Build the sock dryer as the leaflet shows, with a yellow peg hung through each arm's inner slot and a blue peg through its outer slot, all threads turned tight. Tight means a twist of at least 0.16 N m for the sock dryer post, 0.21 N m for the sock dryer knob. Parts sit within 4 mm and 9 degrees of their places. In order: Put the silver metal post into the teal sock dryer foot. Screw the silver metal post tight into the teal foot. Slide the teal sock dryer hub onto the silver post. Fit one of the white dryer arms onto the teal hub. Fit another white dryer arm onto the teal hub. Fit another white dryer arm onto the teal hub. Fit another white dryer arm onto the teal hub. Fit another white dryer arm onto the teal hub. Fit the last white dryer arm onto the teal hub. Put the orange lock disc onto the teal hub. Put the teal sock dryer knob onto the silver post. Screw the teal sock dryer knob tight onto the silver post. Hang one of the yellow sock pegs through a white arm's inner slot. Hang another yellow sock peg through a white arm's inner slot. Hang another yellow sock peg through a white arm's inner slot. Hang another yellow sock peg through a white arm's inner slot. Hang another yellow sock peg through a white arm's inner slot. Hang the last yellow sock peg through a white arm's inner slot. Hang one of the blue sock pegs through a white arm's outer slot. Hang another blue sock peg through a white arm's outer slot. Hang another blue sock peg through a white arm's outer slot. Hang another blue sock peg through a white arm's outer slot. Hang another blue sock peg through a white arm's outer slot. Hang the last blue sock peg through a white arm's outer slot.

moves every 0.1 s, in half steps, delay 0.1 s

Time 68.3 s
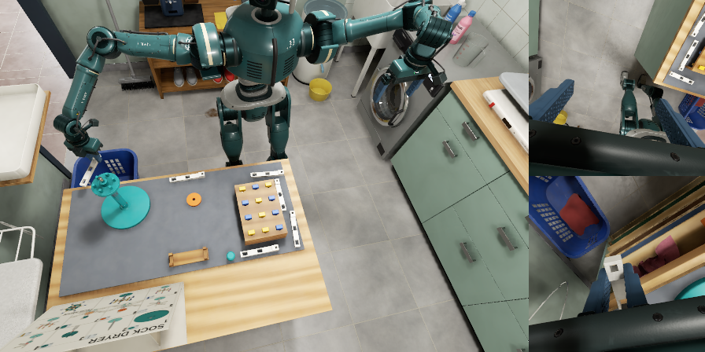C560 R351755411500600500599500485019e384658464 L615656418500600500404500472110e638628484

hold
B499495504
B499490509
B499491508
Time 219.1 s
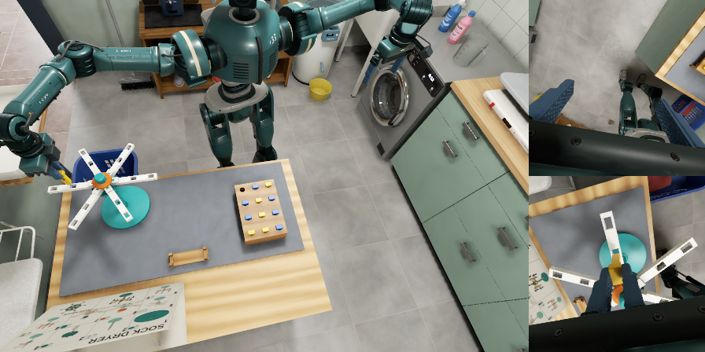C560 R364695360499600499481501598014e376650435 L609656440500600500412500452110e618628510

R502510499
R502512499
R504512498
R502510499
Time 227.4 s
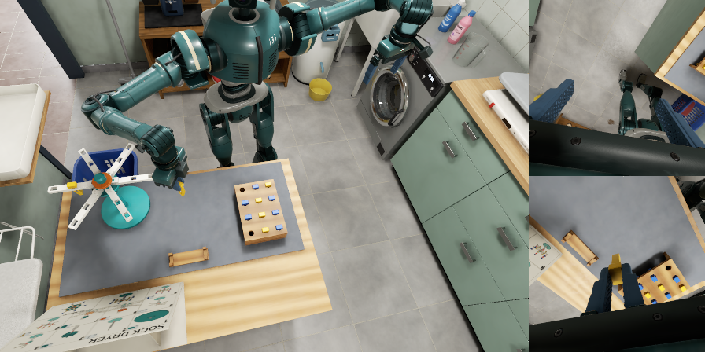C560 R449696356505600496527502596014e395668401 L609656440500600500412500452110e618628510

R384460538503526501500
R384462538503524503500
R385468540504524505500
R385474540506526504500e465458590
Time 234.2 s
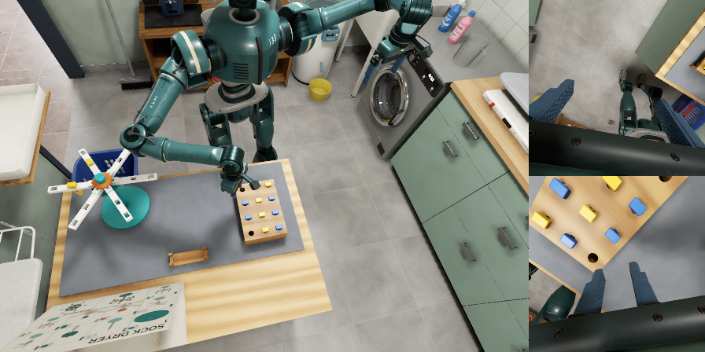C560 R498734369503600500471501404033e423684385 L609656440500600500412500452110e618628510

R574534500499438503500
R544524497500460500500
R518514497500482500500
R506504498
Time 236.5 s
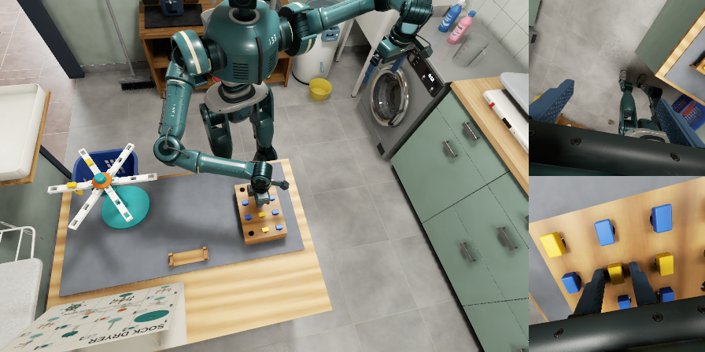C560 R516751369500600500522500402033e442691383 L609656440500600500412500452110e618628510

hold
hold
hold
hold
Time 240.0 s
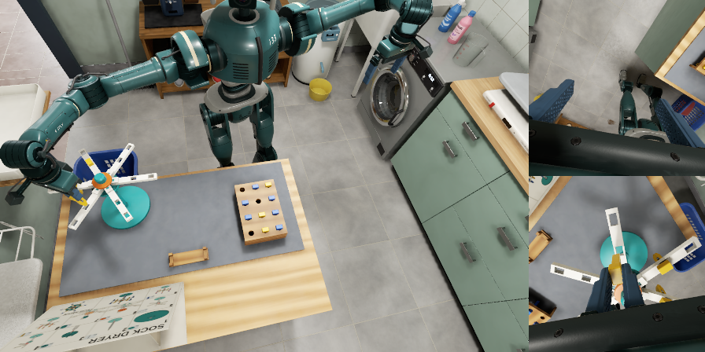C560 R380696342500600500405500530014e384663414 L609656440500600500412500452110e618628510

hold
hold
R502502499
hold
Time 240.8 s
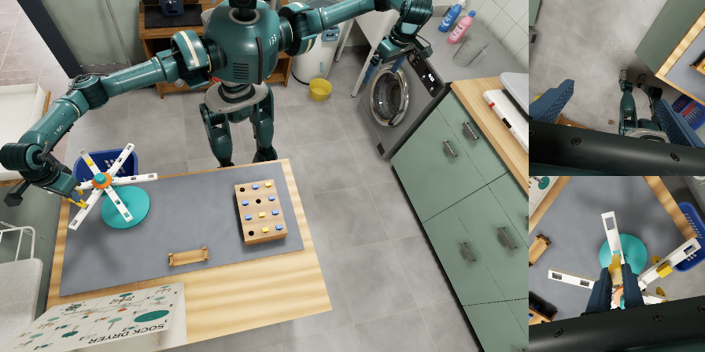C560 R380697342500600500405500531014e383663414 L609656440500600500412500452110e618628510

R500510500
R500510500
R500510500
R500508500
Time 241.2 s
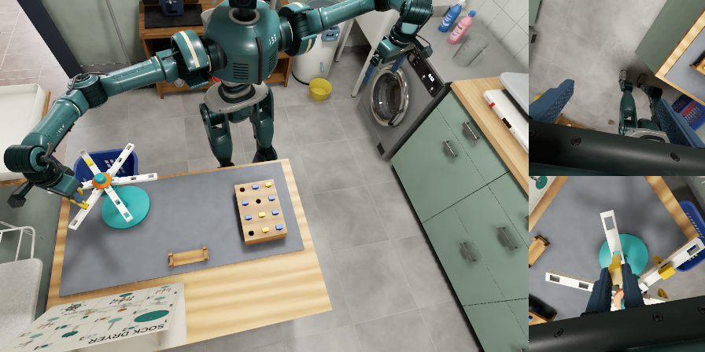C560 R380699342500600500405500532014e383663415 L609656440500600500412500452110e618628510

hold
hold
R500512500
R500526500
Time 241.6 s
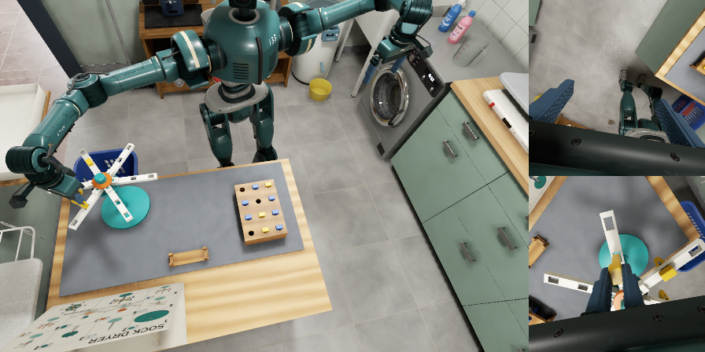C560 R380700342500600500405500532014e383663416 L609656440500600500412500452110e618628510

R500540500
R500546500
R500540500
R500530500500500500510
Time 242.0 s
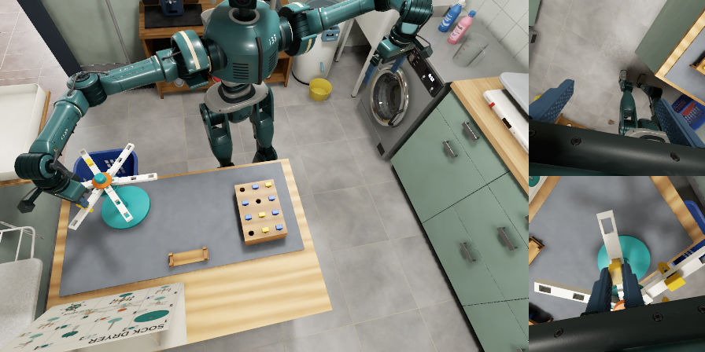C560 R380709342500600500405500532014e382663417 L609656440500600500412500452110e618628510

R500516500
hold
hold
hold
hold
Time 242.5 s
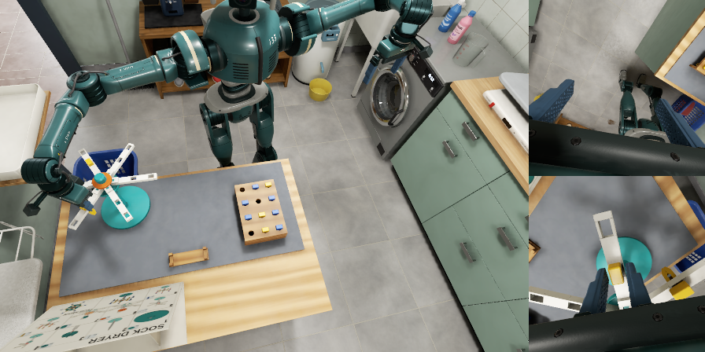C560 R380713343500600500405500532024e382663418 L609656440500600500412500452110e618628510

R504480500500498500500
R513462501500494500509
R540464503497484499500
R569474505498472496500
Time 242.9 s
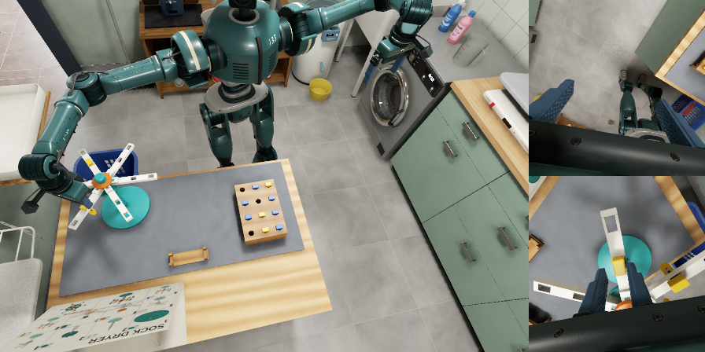C560 R382708343500600500404500529031e382663417 L609656440500600500412500452110e618628510

R594484507498460494500
R615494507495450493500
R624504508495446493500
R629514510495444493500
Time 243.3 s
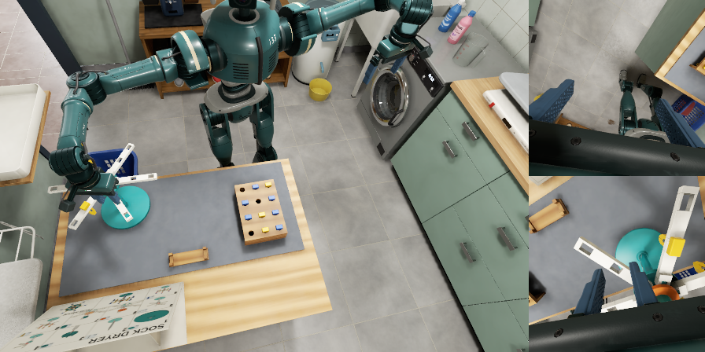C560 R405705344504600498400504496033e382663418 L609656440500600500412500452110e618628510

R631524509493444494500
R630532508493444494500
R629536508494444496500
R629540508493444499500e534514452
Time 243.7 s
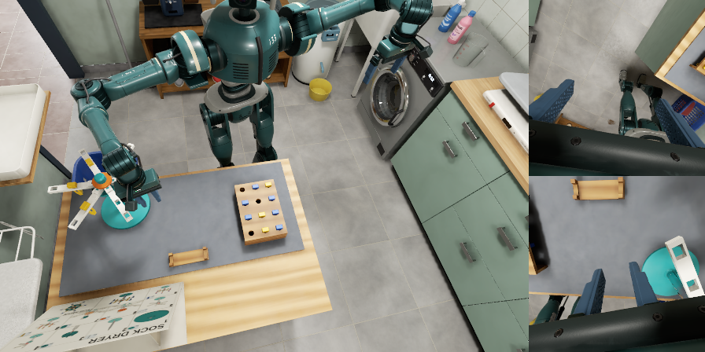C560 R434711347510599496412507454033e385665412 L609656440500600500412500452110e618628510

R629544508494444500500e545514445
R629546510494444502500
R629550508494444502500
R627550509495444504500
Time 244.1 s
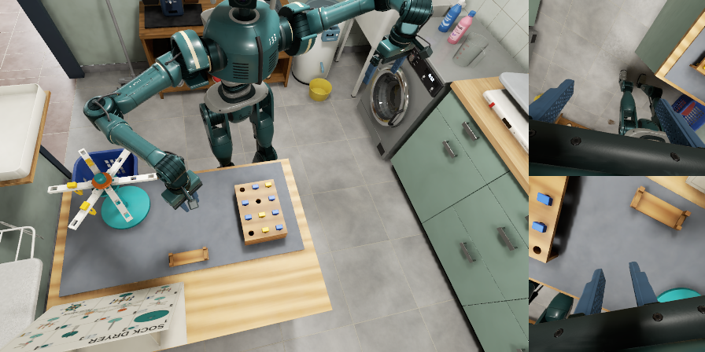C560 R463721349510599496440503420033e396669400 L609656440500600500412500452110e618628510

R625548510497446508500
R627548511497446508500
R627546511499444507500
R623544511499446509500
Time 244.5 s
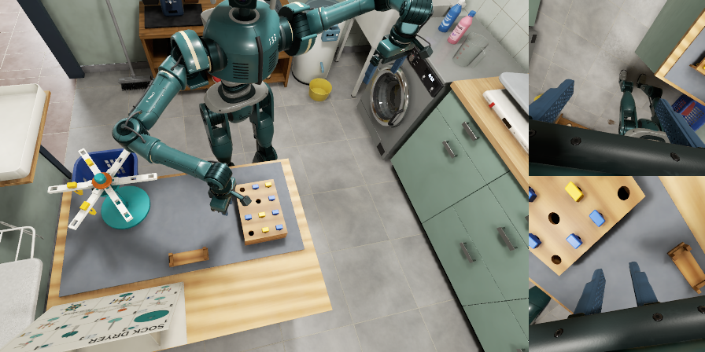C560 R491732352506600498479499402033e416677386 L609656440500600500412500452110e618628510

R613538508499450509500
R600534507500454506500
R573526505502466504500
R546518503501480502500
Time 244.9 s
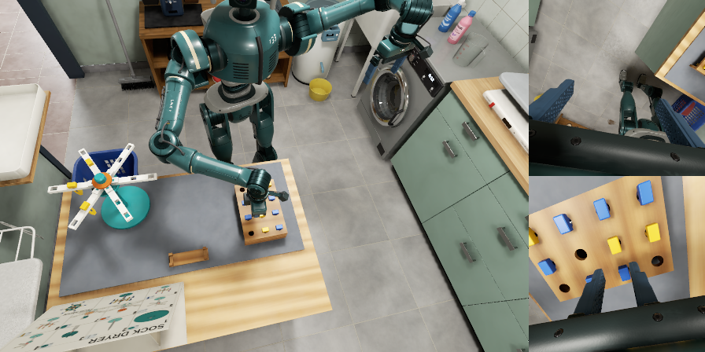C560 R515740354500600500516500401033e442681380 L609656440500600500412500452110e618628510

R522510500500492500500
R506504500499498498500
hold
hold
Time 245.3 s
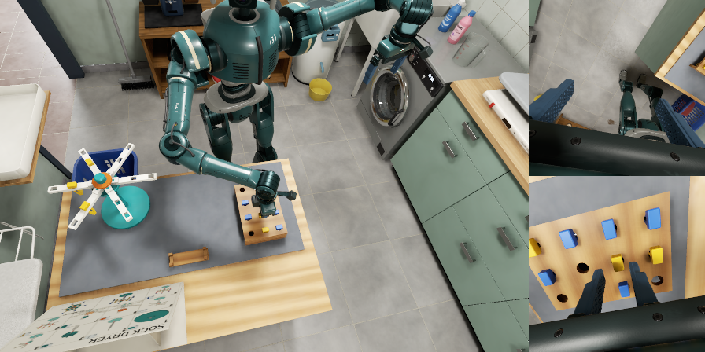C560 R519742354500600500522500403033e449682380 L609656440500600500412500452110e618628510

R497510499
R497522499
R497532499
R499534498
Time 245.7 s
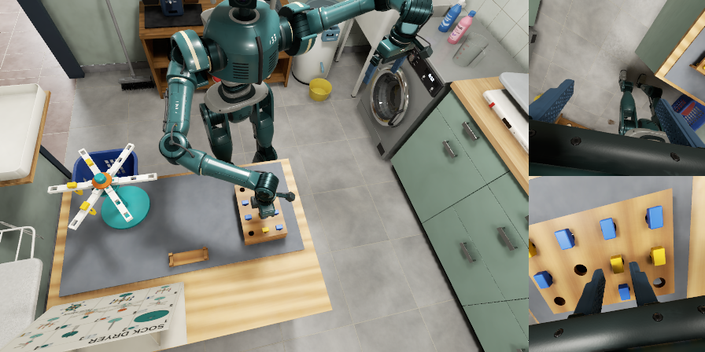C560 R519745354500600500522500402033e448684380 L609656440500600500412500452110e618628510

R499528498
R500520500
R500512500
R499506498
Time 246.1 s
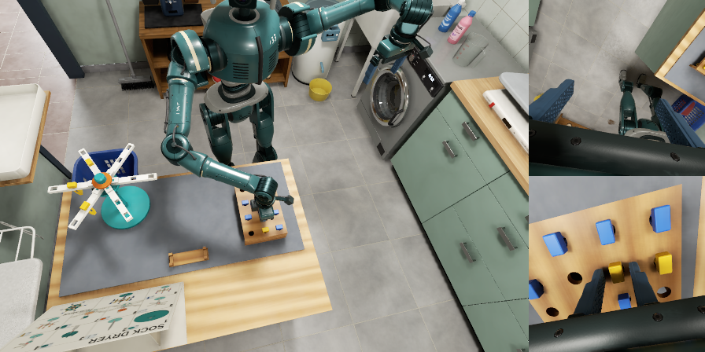C560 R519751354500600500522500403033e449686381 L609656440500600500412500452110e618628510

hold
hold
R500500500500500500466
hold
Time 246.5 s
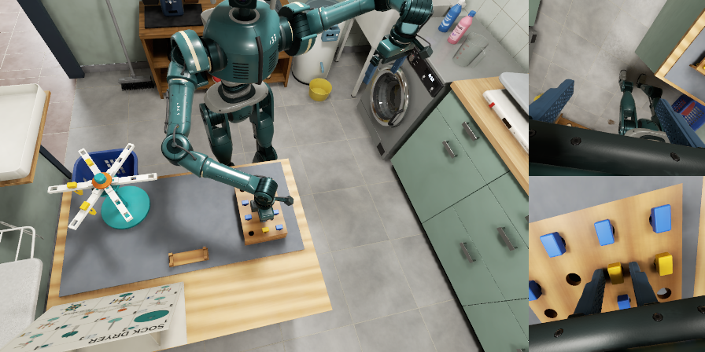C560 R519751354500600500522500403032e449686381 L609656440500600500412500452110e618628510

hold
hold
hold
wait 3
R498480501
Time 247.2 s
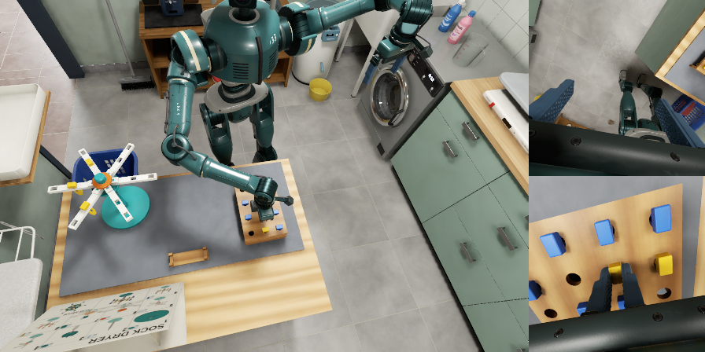C560 R519751354500600500522500403014e449686381 L609656440500600500412500452110e618628510

R498458501
R500438500
R499426503
R484420504500508500500
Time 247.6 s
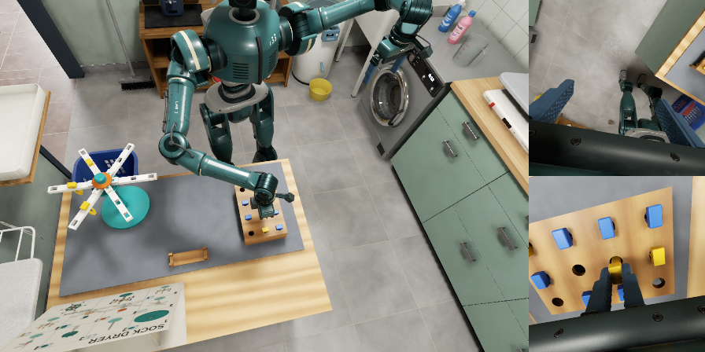C560 R519743354500600500522500402014e448683380 L609656440500600500412500452110e618628510

R464420506500518500500
R435424509500530500500e435462500
R409430515503542501500
R392436520503552501500
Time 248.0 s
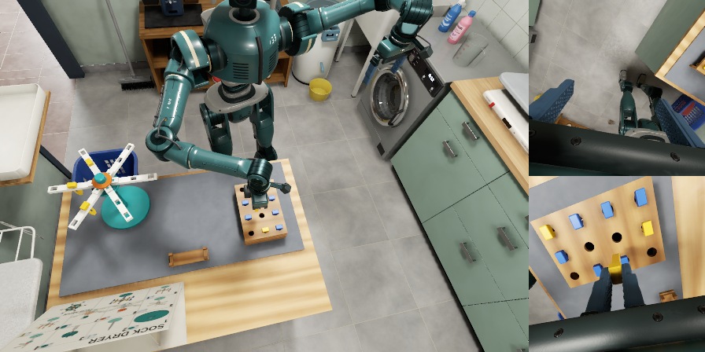C560 R511725355501600499509499400014e439675379 L609656440500600500412500452110e618628510

R382438522500558500500
R376440524500560500500
R375444527503560501500
R376448529503560501500
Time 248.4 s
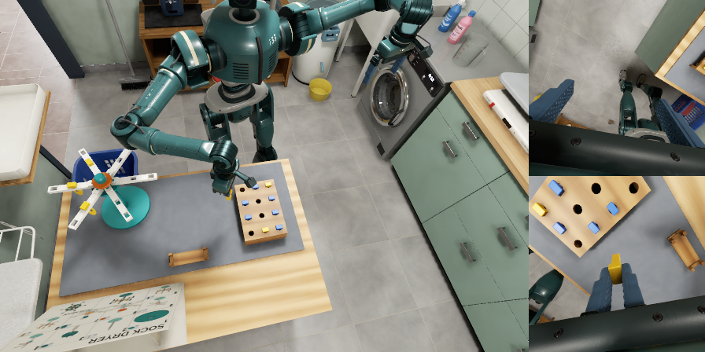C560 R485711360501600499467499406014e415669386 L609656440500600500412500452110e618628510

R376450529503560501500
R376452531503560501500
R377456532500560500500
R378462534500560500500
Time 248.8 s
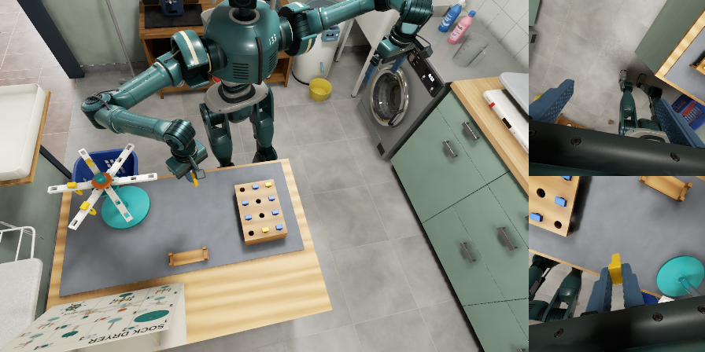C560 R458700366500600500428500430014e394665401 L609656440500600500412500452110e618628510

R379468536503560501500
R379476538503560501500
R379482538500560500500
R382492539500560500500
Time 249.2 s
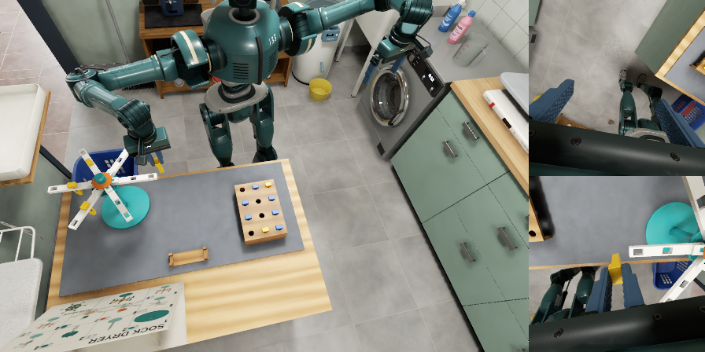C560 R431692374500600500405500469014e379662423 L609656440500600500412500452110e618628510

R385500540502558499500e473470615
R393508539503554501500e485450612
R407512536501548502500e499440598
R433518525498534501500e504456569
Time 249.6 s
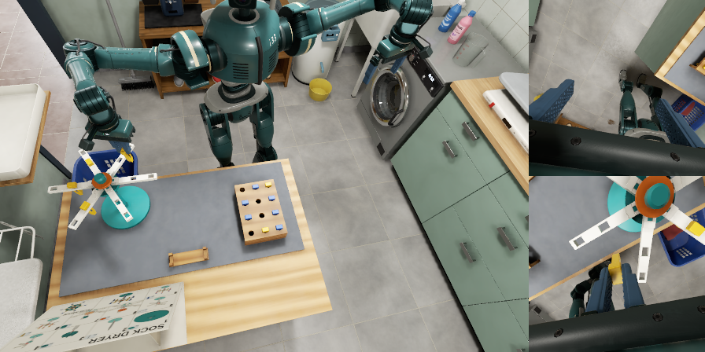C560 R405692382501600500401501514014e373655448 L609656440500600500412500452110e618628510

R457520515500522500500e502484542
R479516506
hold
hold
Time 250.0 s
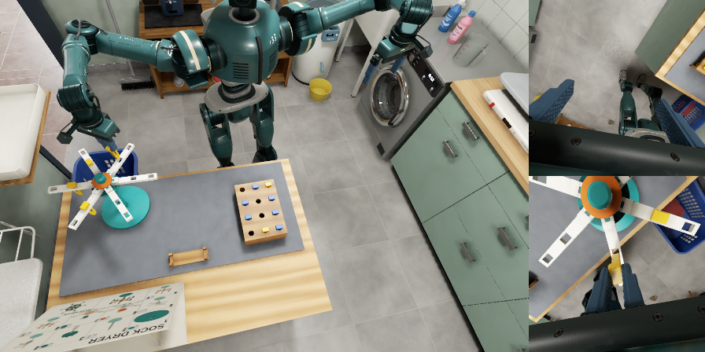C560 R394696386501600500405501532014e373650458 L609656440500600500412500452110e618628510

hold
hold
hold
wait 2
R502502499500502500500
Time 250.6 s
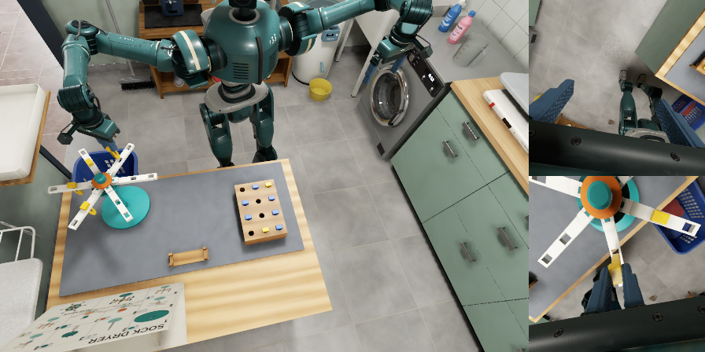C560 R394696386500600500405500532014e373650458 L609656440500600500412500452110e618628510

R504506498
R502510499
R500512500
R500512500
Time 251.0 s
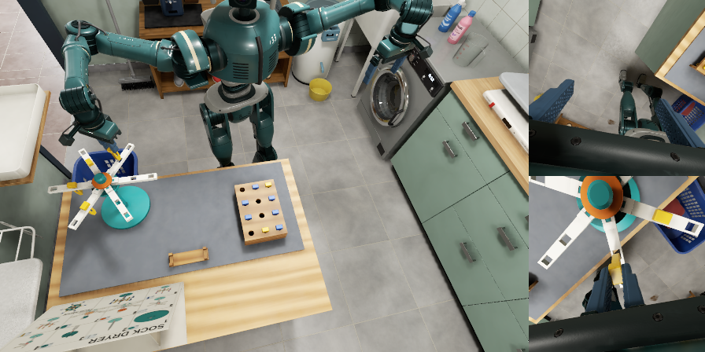C560 R395698386500600500405500532014e373650458 L609656440500600500412500452110e618628510

R500512500
R500508500
hold
hold
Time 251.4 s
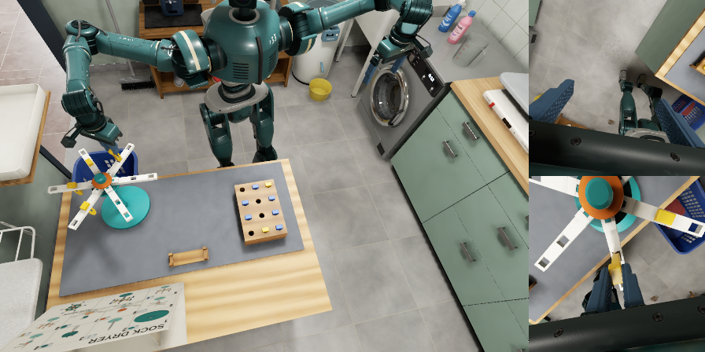C560 R395700386500600500405500532014e373650458 L609656440500600500412500452110e618628510

R500514500
R500528500
R500540500
R500544500
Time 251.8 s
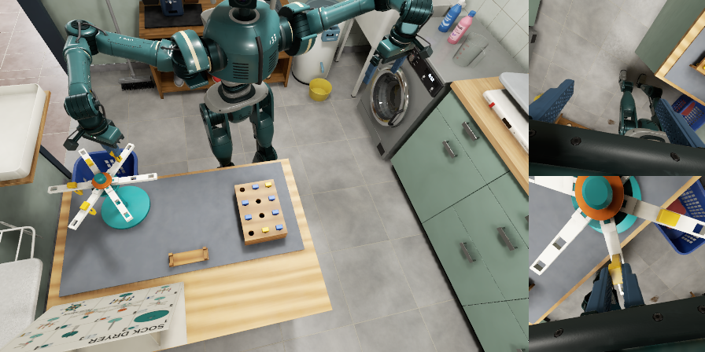C560 R395704386500600500405500533014e373650458 L609656440500600500412500452110e618628510

R500540500
R502532499498500501510
R502516499
R500504500
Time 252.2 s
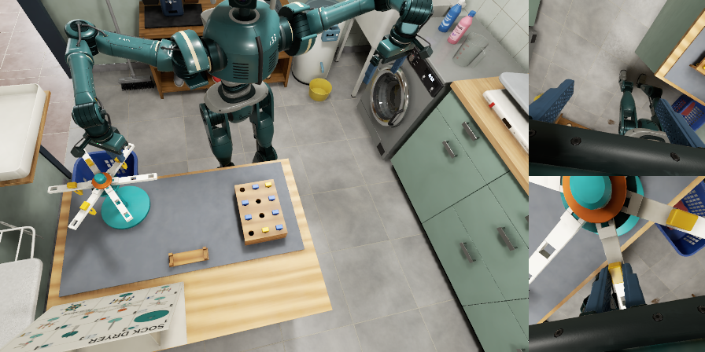C560 R395712386500600500405500532021e373650458 L609656440500600500412500452110e618628510

hold
hold
hold
R504480498500498500500e499506498
R511462495500494500509e499506492
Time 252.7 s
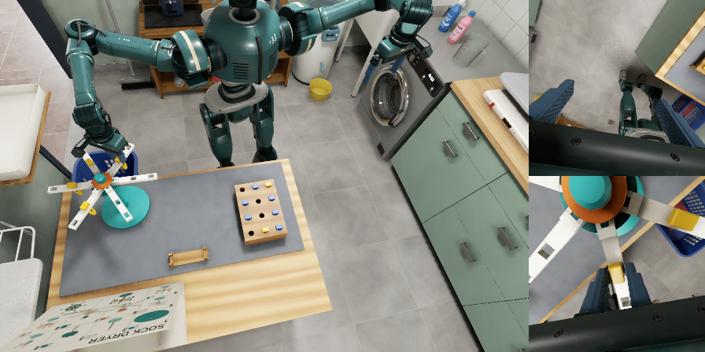C560 R395712386500600500405500532024e373650458 L609656440500600500412500452110e618628510

R535462486499484498500e498508475
R561472475501472497500
R585482465500460494500
R605492460497450493500
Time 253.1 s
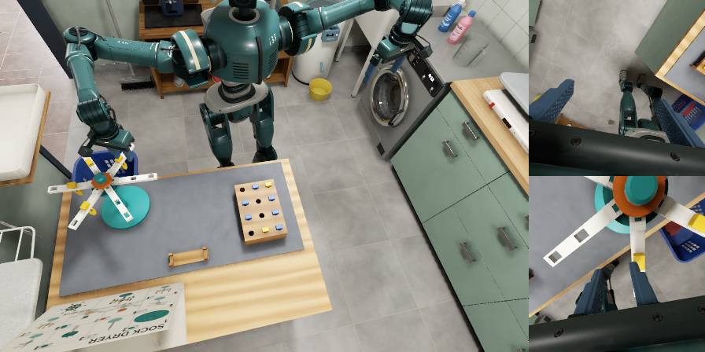C560 R405704382502600500401502516033e373652453 L609656440500600500412500452110e618628510

R614502456497446493500
R618510455496444491500
R619520454494444491500
R618528455493444494500
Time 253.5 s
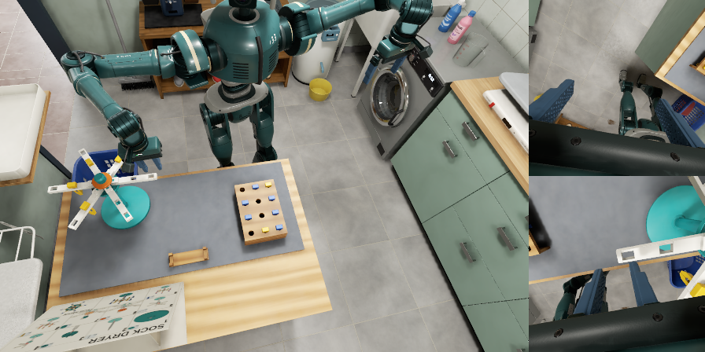C560 R431705373508600499404508474033e376657432 L609656440500600500412500452110e618628510

R618534455494444496500
R618540455492444497500
R618544455493446499500
R616548455494446500500e583542412
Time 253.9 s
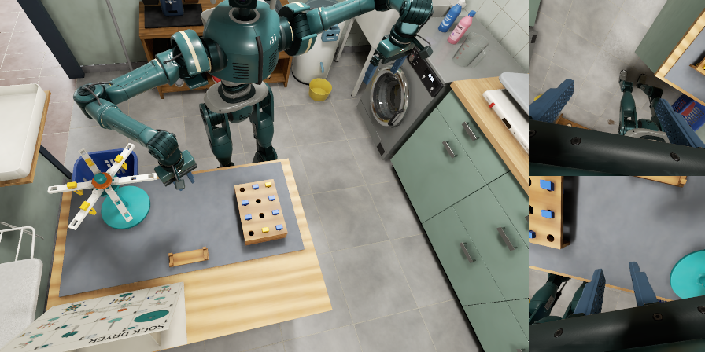C560 R457713363511599499424508436033e387666409 L609656440500600500412500452110e618628510

R616552455493444503500e594534419
R616552455493444503500e603534428
R616552455493444505500
R615552453494444507500
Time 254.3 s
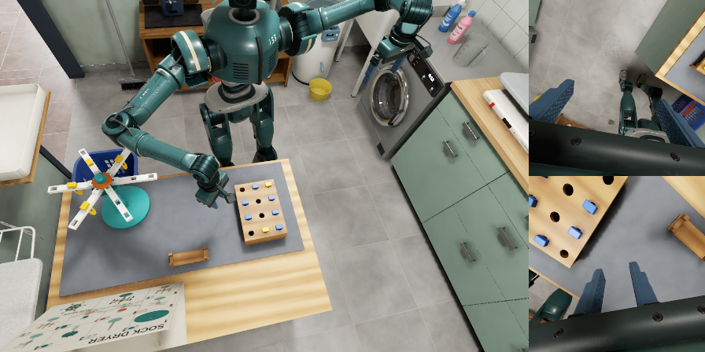C560 R484725353509600500458504409033e409675390 L609656440500600500412500452110e618628510

R615550453495446509500
R612548457497446510500
R603542461497450508500
R591536463497454508500
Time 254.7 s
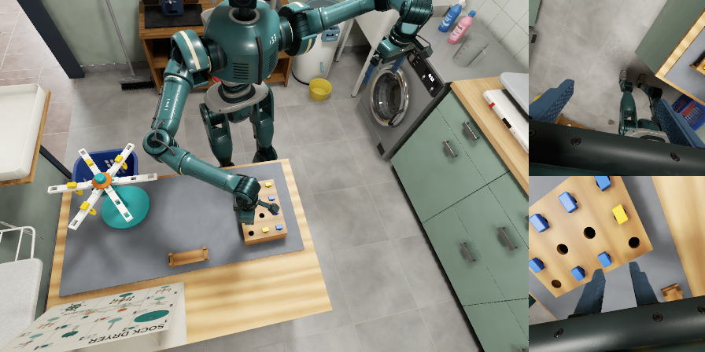C560 R509736344503600501499501400033e438681381 L609656440500600500412500452110e618628510

R566530471498466505500
R540522482498480501500
R517512489497492499500
hold
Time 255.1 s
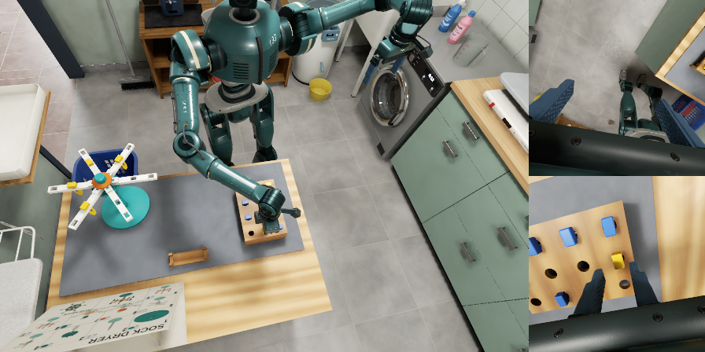C560 R522742340500600500522500402033e459682381 L609656440500600500412500452110e618628510

hold
R497500499500500500500
hold
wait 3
R500510500
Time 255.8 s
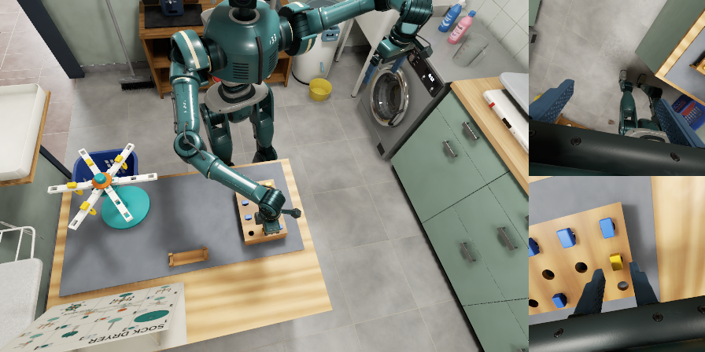C560 R522742339500600500522500402033e460682381 L609656440500600500412500452110e618628510

R500522500
R500532500
R500534500
R500530500
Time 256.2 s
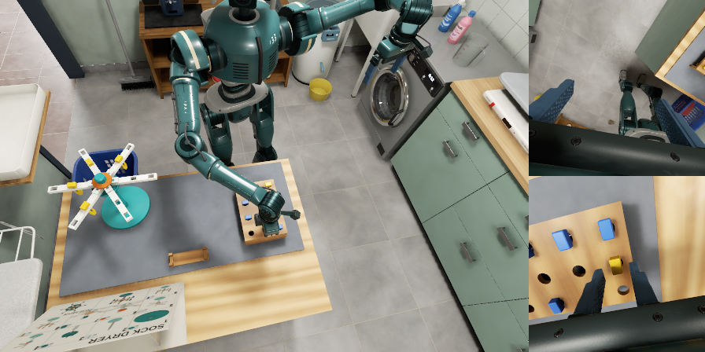C560 R522746339500600500522500402033e460684381 L609656440500600500412500452110e618628510

R500522500
R500512500
R500504500502502499500
hold
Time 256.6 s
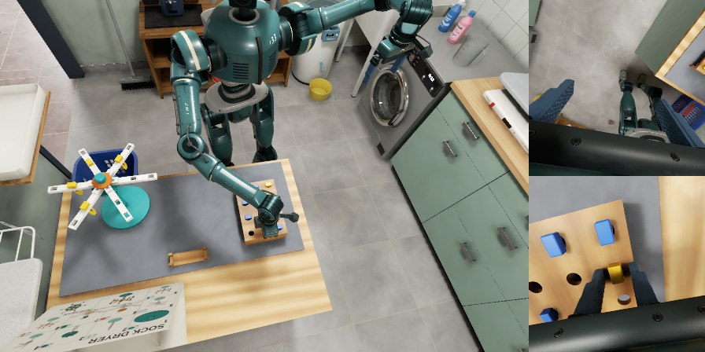C560 R522751339500600500522500402033e461686382 L609656440500600500412500452110e618628510

R500500500
R500500500500500500466
hold
hold
